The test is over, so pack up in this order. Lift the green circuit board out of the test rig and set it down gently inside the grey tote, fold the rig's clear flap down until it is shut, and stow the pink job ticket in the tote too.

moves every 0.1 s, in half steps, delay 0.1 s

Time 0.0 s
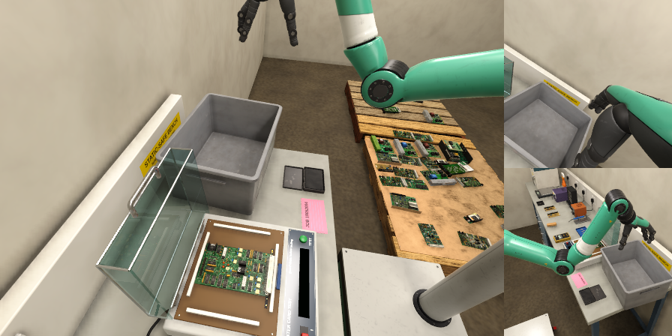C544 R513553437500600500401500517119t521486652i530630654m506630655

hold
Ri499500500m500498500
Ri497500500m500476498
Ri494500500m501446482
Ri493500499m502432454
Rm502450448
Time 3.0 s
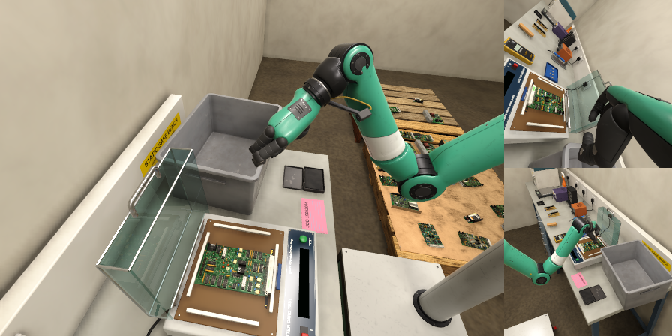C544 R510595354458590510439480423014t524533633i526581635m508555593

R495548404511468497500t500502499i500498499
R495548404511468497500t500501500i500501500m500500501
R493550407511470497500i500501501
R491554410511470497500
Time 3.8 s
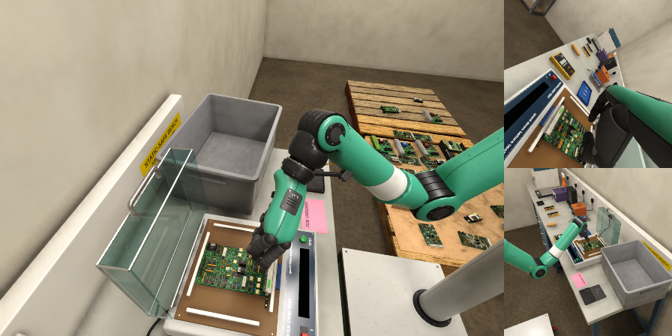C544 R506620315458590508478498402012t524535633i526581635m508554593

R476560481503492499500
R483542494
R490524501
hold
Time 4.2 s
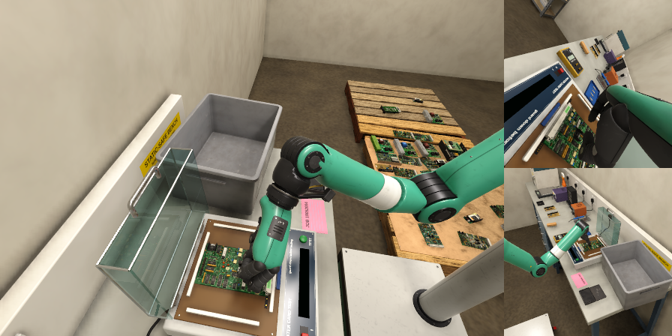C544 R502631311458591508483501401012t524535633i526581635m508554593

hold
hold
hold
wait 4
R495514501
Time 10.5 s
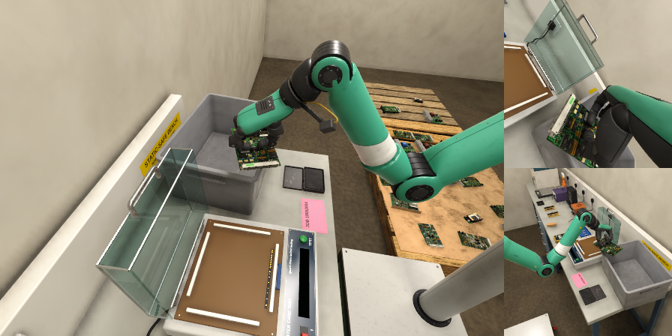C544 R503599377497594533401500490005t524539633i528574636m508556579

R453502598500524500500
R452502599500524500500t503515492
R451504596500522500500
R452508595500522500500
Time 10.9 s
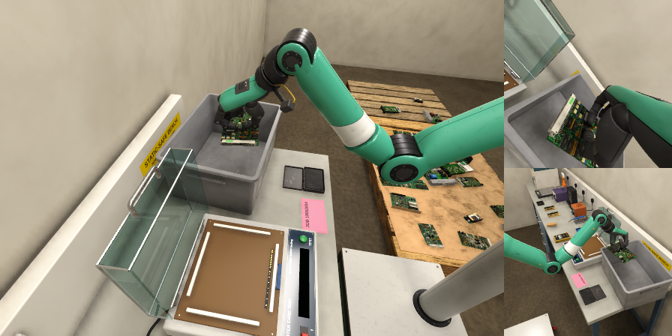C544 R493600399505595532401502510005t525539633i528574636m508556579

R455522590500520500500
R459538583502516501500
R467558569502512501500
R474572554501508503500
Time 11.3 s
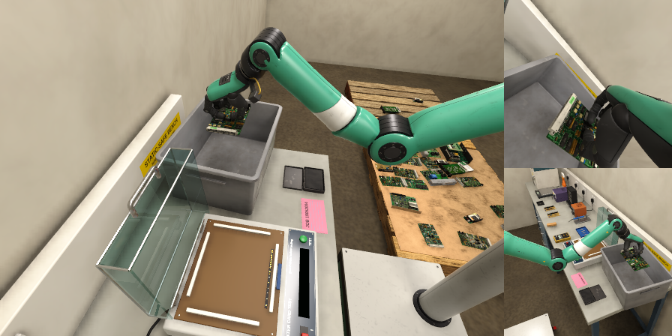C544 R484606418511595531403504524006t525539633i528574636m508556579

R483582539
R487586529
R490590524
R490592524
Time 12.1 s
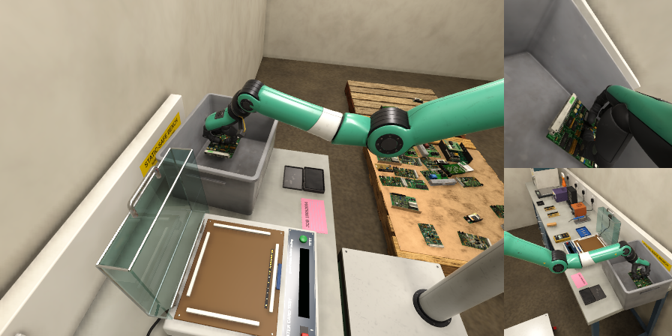C544 R478644432512595530404503527006t525539633i528574636m508556579

R496554507
R499538502
R498528499
R498520499
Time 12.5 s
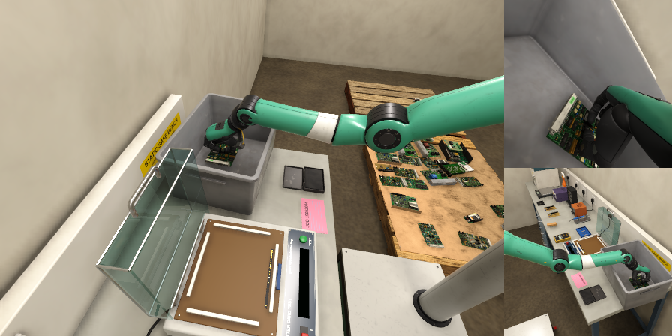C544 R478655434511595530404503527006t525539633i528574636m508556579

R499510497500500500500
hold
hold
hold
R502502501t501508497i500493497
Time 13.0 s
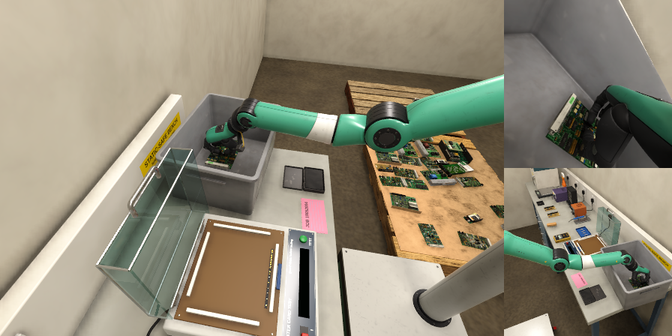C544 R477657434511595530404502527006t525539633i528574636m508556579

Rt500500501i500499500
Rt500499500i500501500
Rt500498500i500502500
Rt500497500i500502500
R500502500t500497500i500503500
Rt501491502i499510500m500499505
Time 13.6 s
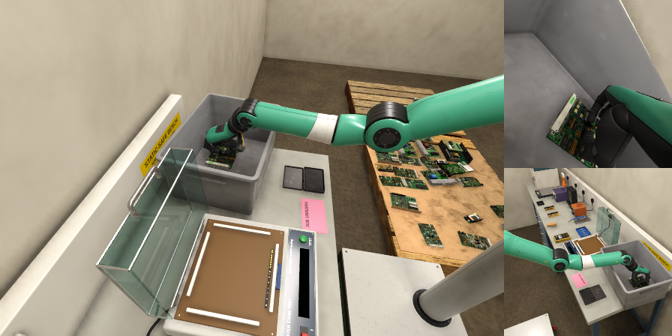C544 R478657434511595530404503527009t524536634i528576636m508556579

Rt500495500i498511500m500498509
Rt500498499i498510499m500498509
Ri498502499m500500508
R500492500m500501506
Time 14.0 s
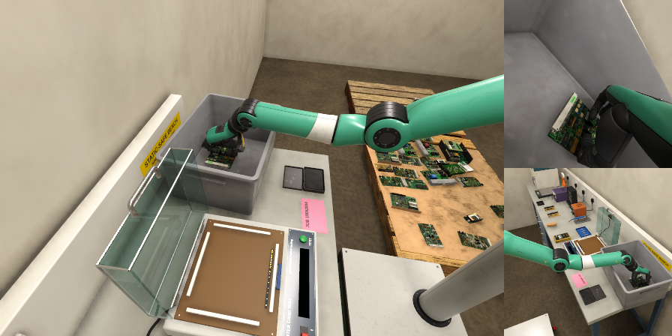C544 R478657434511595530404503527018t525531633i526587635m508553588

R500476500i499498500
R498456499i500498500
R498438499
R499418497
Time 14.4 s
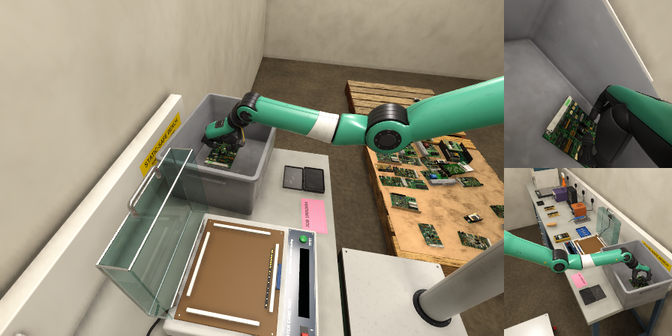C544 R477650434511595530404502527017t524532633i525585635m508554592

R499402497
R499392497
R499388497
R499394497
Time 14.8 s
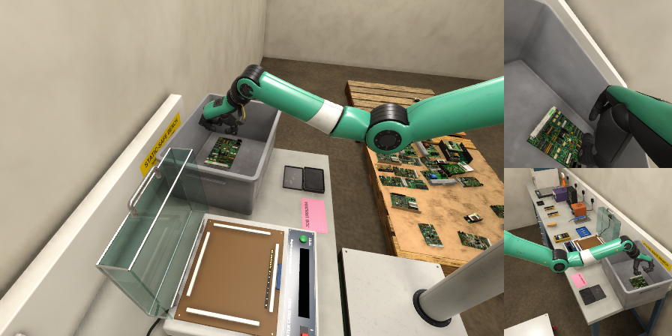C544 R477628433510595531404502527017t524532633i525584635m508554592

R498404496
R498422496
R499446497
R500470500
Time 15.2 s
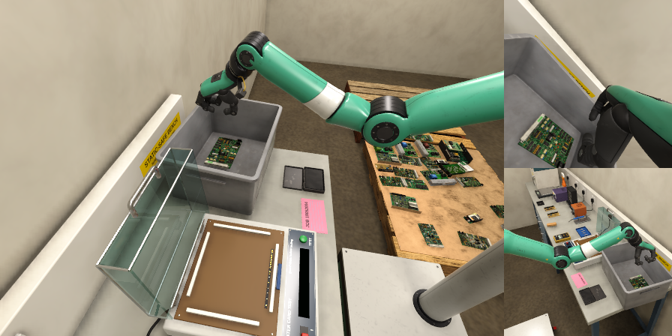C544 R477608432511595531404502527017t524532633i525584635m508554592

R500488500
hold
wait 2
Rt500499502i500501503
Rt500492510i498510512
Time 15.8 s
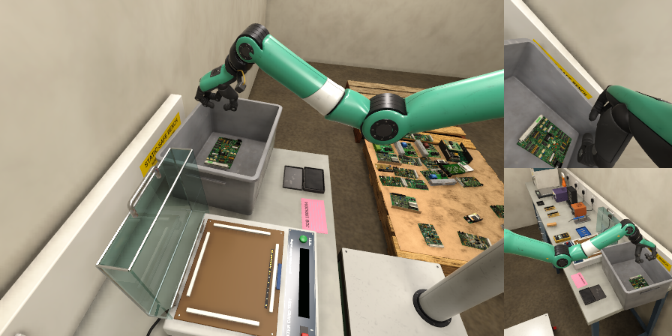C544 R477607432511595530404503527017t524532633i525584635m508554592

Rt500476519i496527519
R500500500t501463518i497536515
Rt501468510i499532505
Rt497478501i500516500
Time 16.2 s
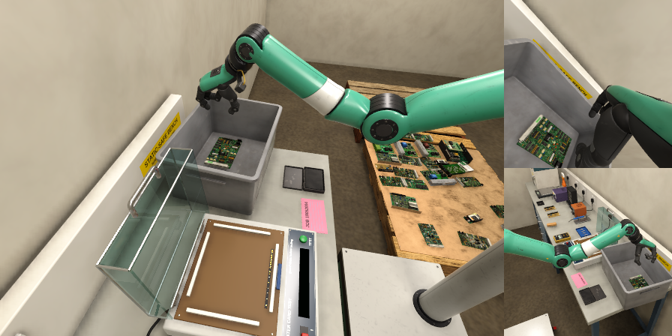C544 R477607432511595530404503527063t525503654i521617654m508554592

Rt496490498i500508498
Rt497494498
hold
hold
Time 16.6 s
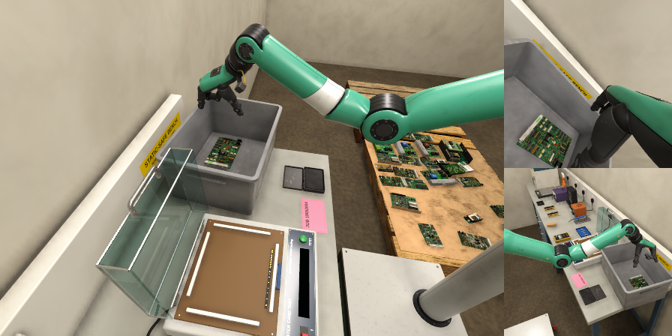C544 R477607432511595530404503527082t522488652i522626654m508554592

R499486497t500507501i500497500
R501468491498498503500t500513501i500492500
R498446480496496507500t500517501i500489500
R500434469495496509500t500514501
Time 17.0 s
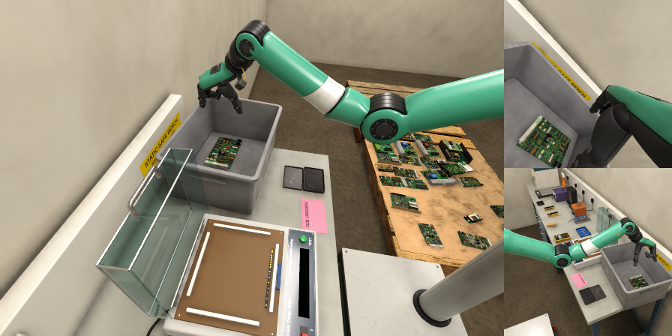C544 R477602431509595530403501526069t522496653i522617656m508554592

R500426453497494510500t499514500i499493499
R500428442494494510500t499514500i499490499
R499436429494494510500t500512500i500489500
R499446420494494510500t500511500i500488500
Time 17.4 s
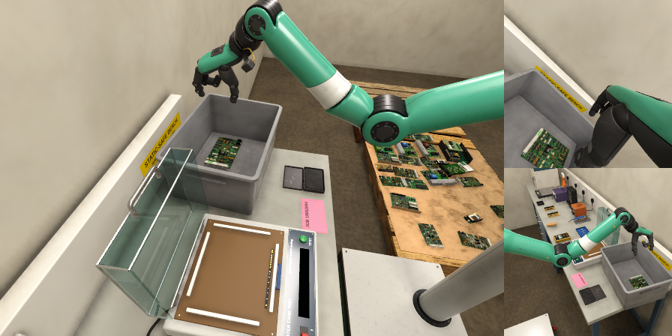C544 R477588421501596527403495522050t521511653i521608655m508554593

R500458411492494509500t501509500i501487500
R502466412492494509500t500508500i501488500
R501470409494494510500t500508500i501488500
R499470408494494510500t500509500i501489500
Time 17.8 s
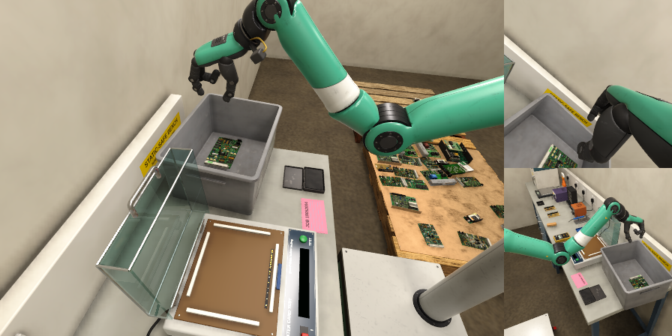C544 R477578403492597522402488518030t522523653i522593655m508554592

R499472408494494510500t500509500i500496500
R501472409494494510500t500508500i500495500
R501470409492494509500t500503500i500497500
R499470408492494509500t500499500i500499500
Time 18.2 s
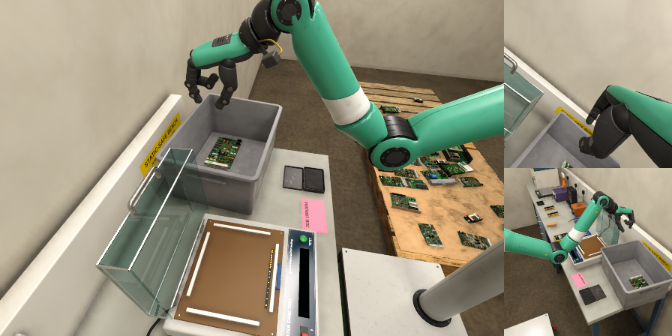C544 R477572382483597517403480514016t521533653i523584655m508554592

R497472409494494510500t500506499i501493499m500500499
R495474408494494510500t500502500i500499500m500500501
R491478410494494510500t501505499i501495499m500500499
R487482410494494510500t500499500i500502500m500500501
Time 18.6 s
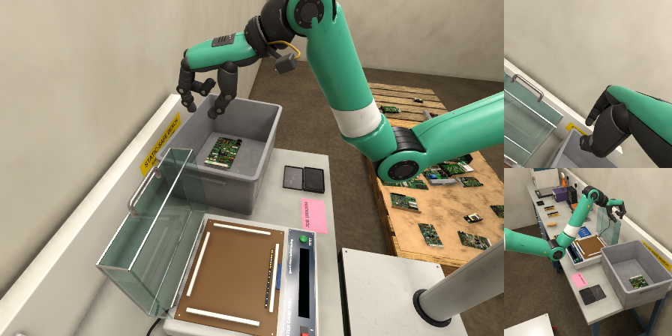C544 R476566362475596511404473511009t521537653i523578654m509554592

R481488409495496509500
R474492412495496509500i499502501
R467498415496496507500
R464504417496496507500
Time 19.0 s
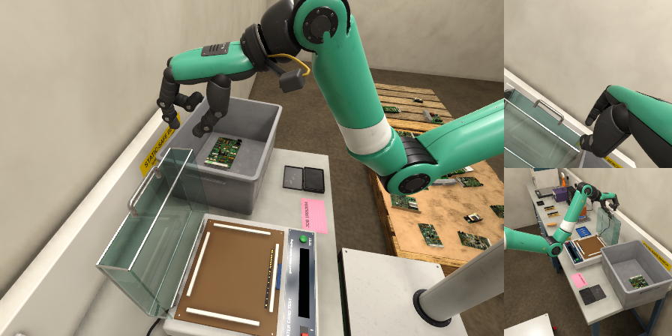C544 R471562339467594506406467509011t522536653i523580655m509554593

R461506418496496507500
R460510427497496505500
R466524449498498503500
R472540473500500504500
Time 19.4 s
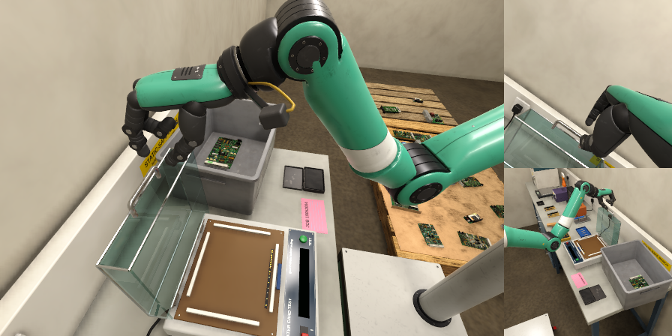C544 R463564324464593503407464507011t521536653i523580655m509554593

R476546493
R481544500
R486536503
R490526501
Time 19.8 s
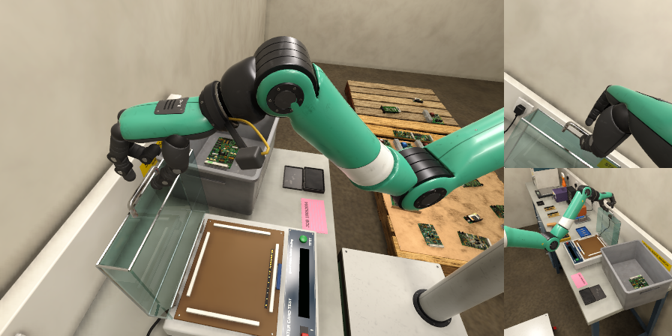C544 R457574320463593503407463507011t521536653i523580655m509554593

R495512501
hold
hold
hold
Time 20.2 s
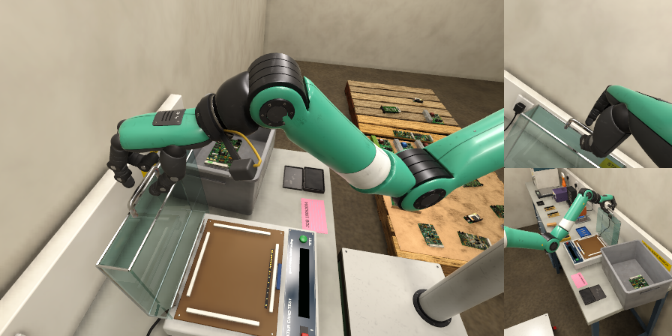C544 R456576320462593503408462507011t521536653i523580655m509554593

Rt500502500i501496500
R500500500t500504500i501494500
hold
Rt500504500i501494500
Rt500503500i501494500
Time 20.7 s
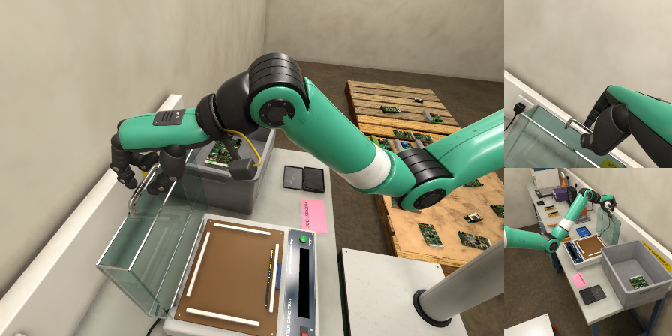C544 R456577320462593503408462507004t522540653i524574655m509554593

Rt500503500
Rt499503500i500494500
Rt500504500i500498500
Rt500504500i500499499
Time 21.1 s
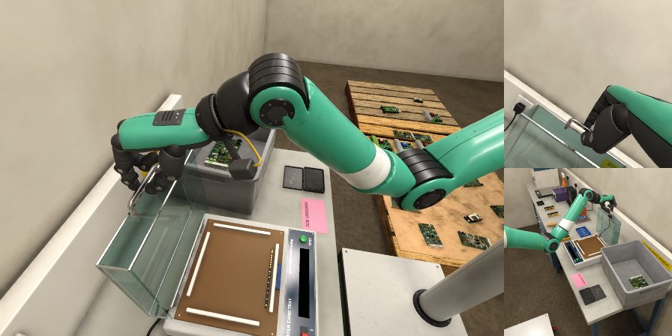C544 R456576320462593503408462507000t521543653i524570656m509554593

Rt500499500i501496499
Rt500504499i501491498m500500499
Rt501509497i502485496m500499496
R503500499t502513496i503483494
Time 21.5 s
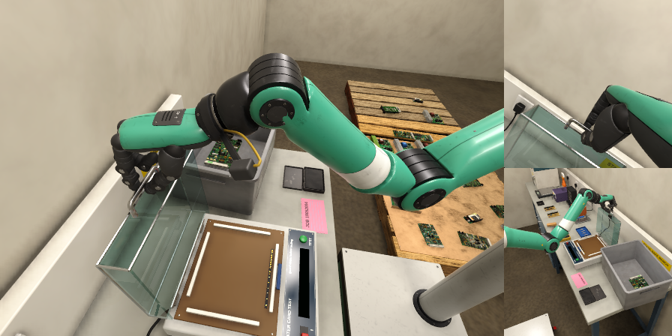C544 R456576320462593503408462507000t521544653i524568656m509554592

R516498496t501513496m500500496
R532496494499502502500t501513496i503484495m500500496
R556496489501506503500m500500496
R575496485501508503500i502484494m500500496
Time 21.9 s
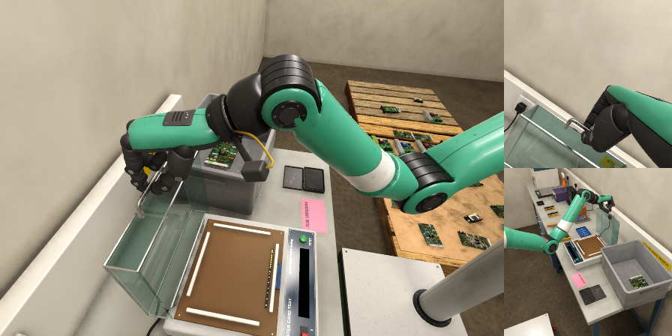C544 R461576320461592504408461509000t522545653i525568656m509554587

R590504482501510503500m500500496
R596512481501510505500
R599520480502510504500t501514495i502486495m500500496
R597526482501512503500
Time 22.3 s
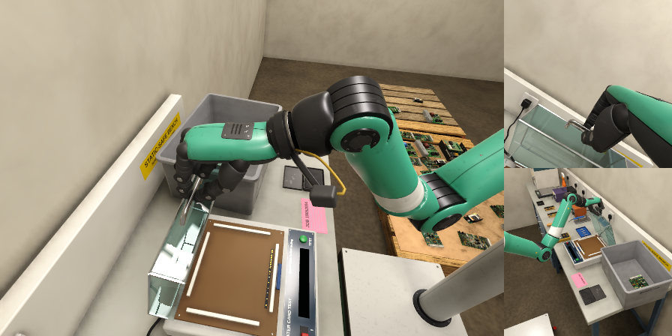C544 R480577316457590507411457515000t521544653i525566655m509554583

R596534481502512504500
R593542482502512504500m500501498
R589550484502512504500
R585556484502510504500
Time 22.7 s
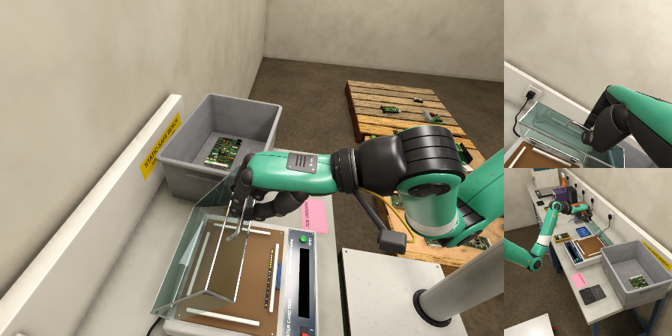C544 R501586313455588511415453523000t521545653i525565655m509555579

R578562484502510504500
R572568485502512504500
R567574487502512504500
R559580487502512504500t503514496m500501500
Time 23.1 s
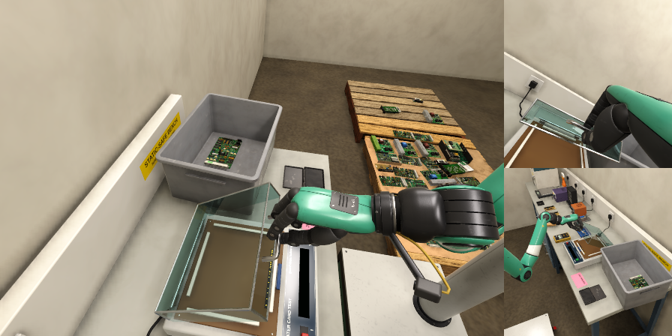C544 R518603310452586517419449530000t521545653i525565655m509555579

R551586489503512502500
R544588489502512504500
R533584492502510504500
R525578494502508501500
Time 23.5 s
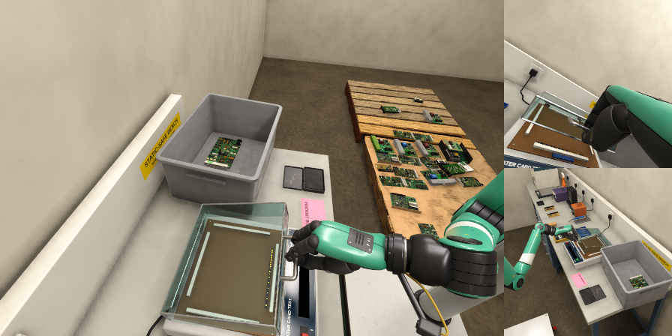C544 R527619308450584522424446535000t521546653i525565655m509556579

R516560496502506501500
R509544496502504501500
R507528497500504500500
R504520498
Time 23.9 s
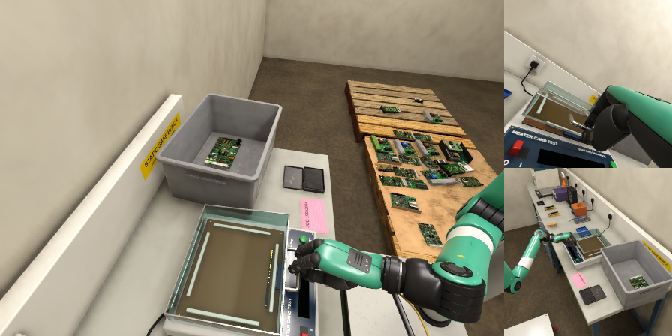C544 R530631308450583525426444537000t521547653i525565655m509556579

R504514498
R503512499
R501510498
R501508498
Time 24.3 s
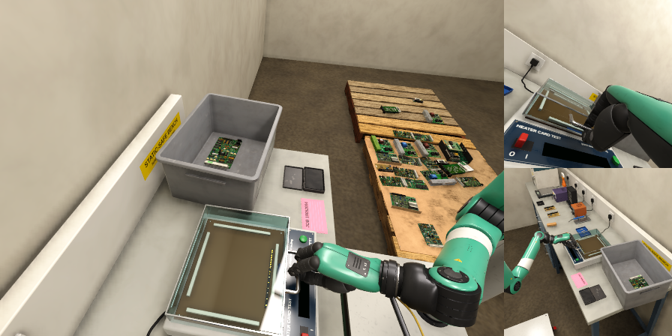C544 R530634308450583525426444538000t521547653i525565655m509556579

R501506498
R501506498
R501506498
R501508498
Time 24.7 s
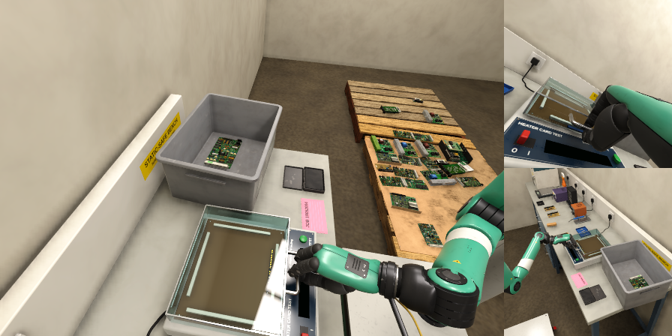C544 R530635308450583525426444538000t521547652i525565655m509556579

R501510498
R503510499
R503510499t504510496
R501510498
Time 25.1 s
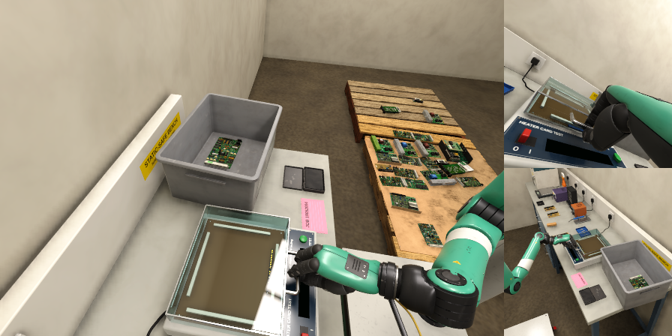C544 R530636308450583525426444538000t521550652i525566655m509556579

R501510498
Rt504508498
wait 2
R503510499t501504499i501493498
Rt500500499i500499500
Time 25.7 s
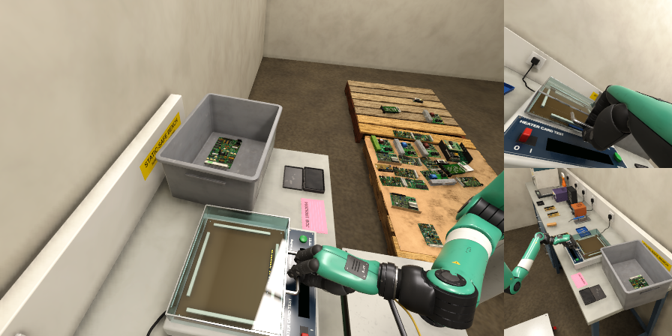C544 R530636308450583525426444538000t522550652i525566655m509556579

R504510498t500499500i500501500
R505506499t500497500i500500499
R508500498i500499499
R510494495t500496500i500499499
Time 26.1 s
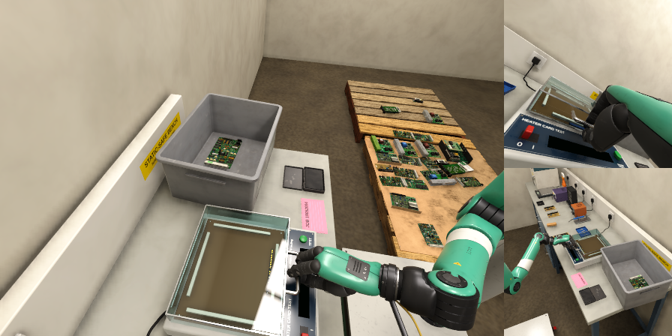C544 R531636307450583525426444538000t522549651i524572656m509556579

R516480493t500489501i499507498m500498504
R525464497499500497500t500483501i498514497m500499504
R536454517498496492500t500479501i498517495m500499509
R543454545495490485500t500478501i498520497m500501506
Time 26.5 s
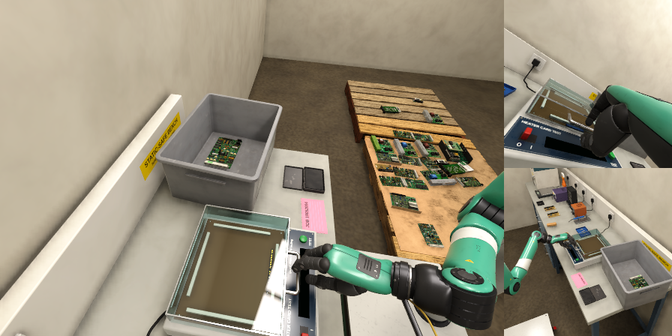C544 R535631307452584525425446538012t522536652i523583654m509555582

R536472576493486477500t500480501i499515500m500500508
R528492597493484473500t500488500i500508502m500500506
R525500606492484471500t500496500i500502502
R527502605491484473500
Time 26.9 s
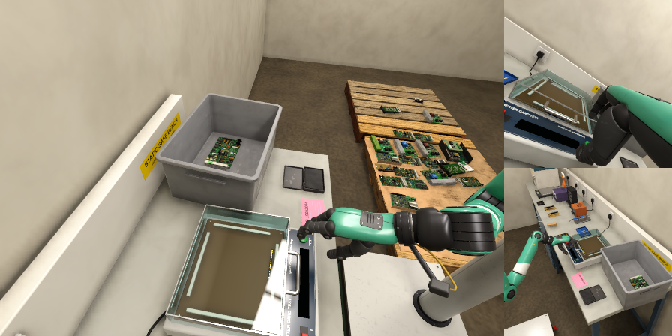C544 R543627324465592515413462531042t521515653i522601654m509554592

R526504604492484474500
R525508602493484473500
R523518598493484473500
R521534592494484475500
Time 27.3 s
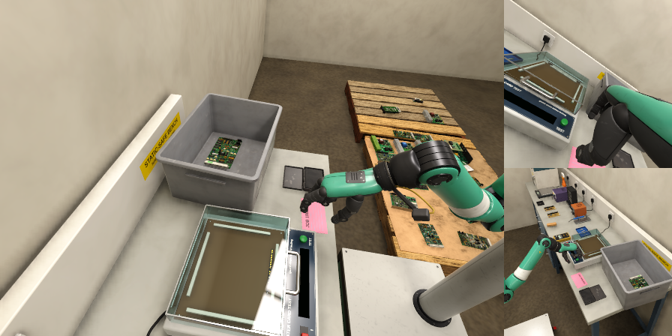C544 R550629347484598505404483521041t522516653i521601655m509554593

R518556574495488481500
R512570557496492484500
R510574541497494489500
R506570529500496493500
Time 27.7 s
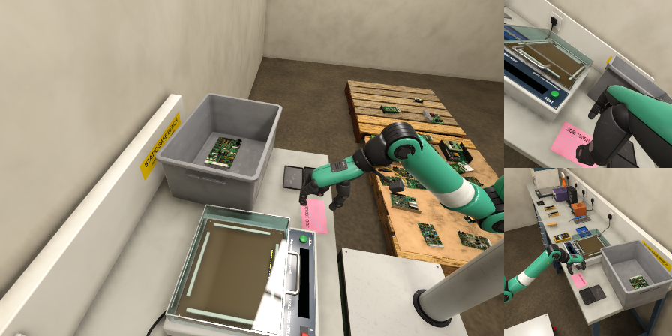C544 R554642362498600500401498512041t522516653i521601655m509555593

R505554515
R501536505
R500516500
R500506500500500500500
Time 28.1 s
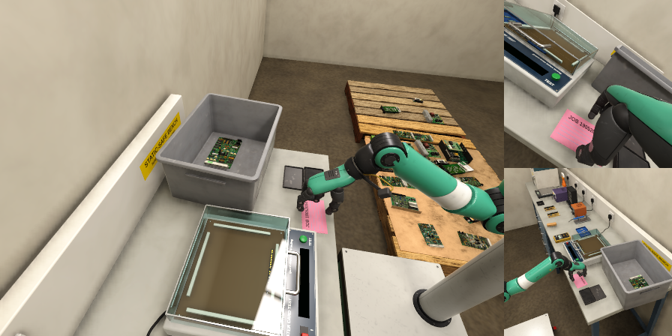C544 R555652365500600500401500511041t522516653i521601655m509555593

R500500500
hold
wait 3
R499502497
R499506497
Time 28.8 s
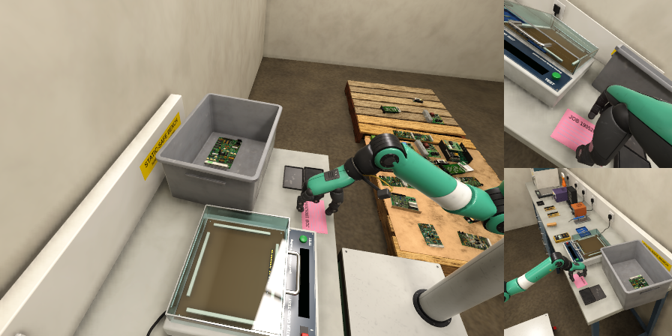C544 R555652365500600500401500511041t522516653i521601655m509555593

R500510500500502500500
R500510500
R500510500
R500508500
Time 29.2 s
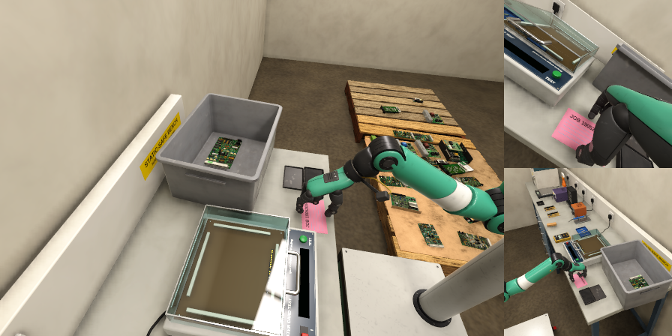C544 R554654364500600500401500512041t522516653i521601655m509555593

R500508500
R500508500
R500500500
hold
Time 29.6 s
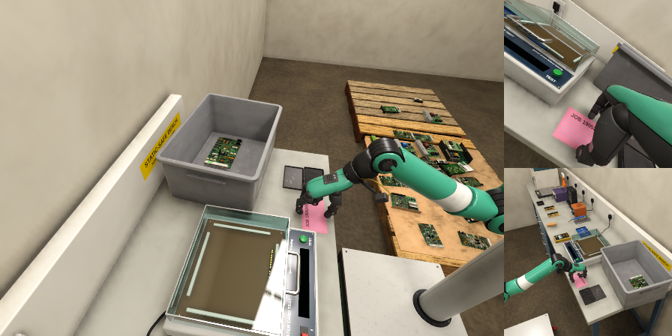C544 R554655364500600500401500512041t521516653i521600654m509555593

hold
hold
hold
hold
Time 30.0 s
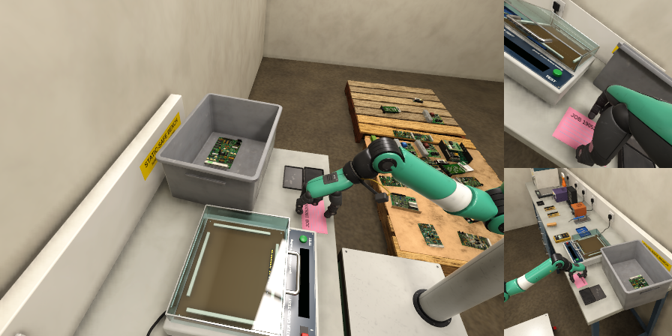C544 R554655364500600500401500512041t522516653i521600654m509555593

R500502500t500502500i500499500
R500504500t500507500i500493500
Rt500506500
Rt500504500i501496500m500500499
Rt500508499i501493499m500499496
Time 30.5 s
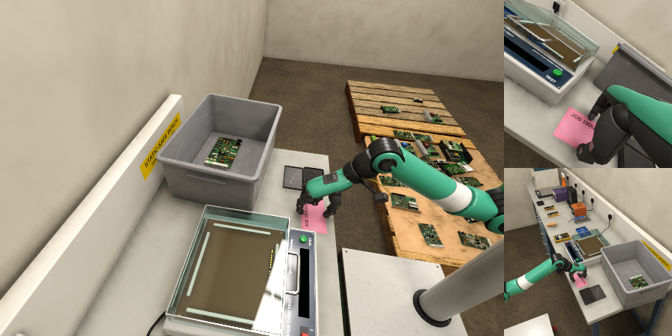C544 R554655364500600500401500512036t521519653i521596655m509555593

Rt500508499i501493499
Rt501508499m500500496
Rm500500496
Rm500500496
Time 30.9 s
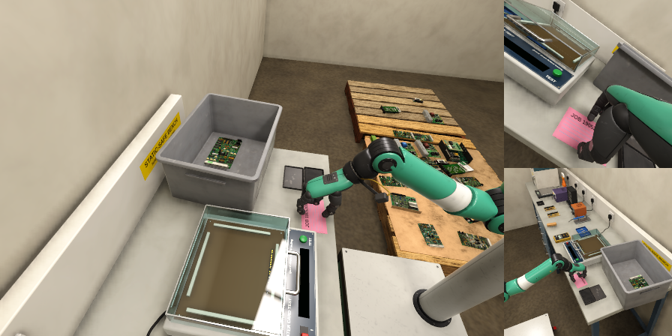C544 R554655364500600500401500512031t521522653i522594654m509554588

Rm500500496
Rm500500496
hold
R501498498m500500496
